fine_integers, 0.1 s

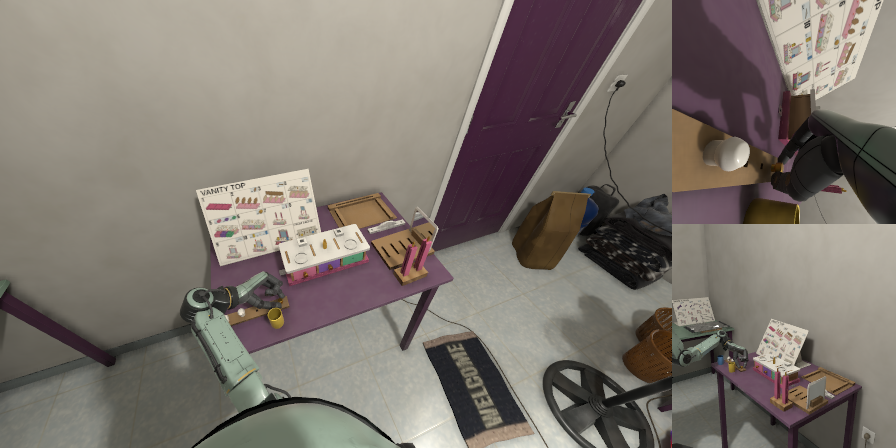R 592 -33 31, -33 -62 -71, 83 -54 9, 5, tips 20 38 148, 21 71 150, 8 52 89, -13 48 80. Base. Head -23 43. Camera 106 -33 805, 67 -29 -69, -40 -92 0
59233,-3326,3072,22745,11795,-8647,510,1958,3774,14838,2145,7144,15019,788,5244,8921,-1349,4832,7958,0,0,0,-4090,7592

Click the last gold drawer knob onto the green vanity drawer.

59217,-3369,3511,22746,11794,-8650,0,2059,4739,14596,2254,6254,14755,788,5241,8524,-1349,4832,7563,-2,0,0,-4090,7608
